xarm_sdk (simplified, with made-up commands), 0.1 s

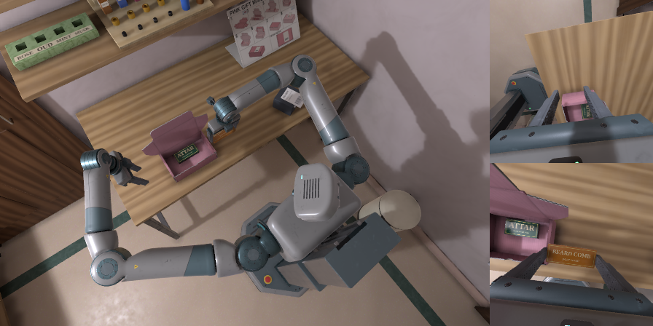R 570 8 123, 20 -2 -98, -5 -100 0, 118. L 598 406 146, -2 -26 -97, 100 -6 0, 62. Base. Camera 41 302 1205, 30 -24 -92, -61 -79 1
right.set_servo_cartesian([570.1, 7.8, 122.9, 179.7, -11.6, -3.1])
right.set_gripper_position(782)
left.set_servo_cartesian([597.7, 406.2, 146.0, 180.0, 14.9, 86.3])
left.set_gripper_position(413)
base.move(0.0, 0.0, 0.0)

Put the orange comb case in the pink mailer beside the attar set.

right.set_servo_cartesian([572.6, 87.6, 121.9, 180.2, -11.9, -3.0])
right.set_gripper_position(745)
left.set_servo_cartesian([597.5, 406.1, 145.9, 180.0, 14.9, 86.3])
base.move(0.1, -0.1, 0.0)
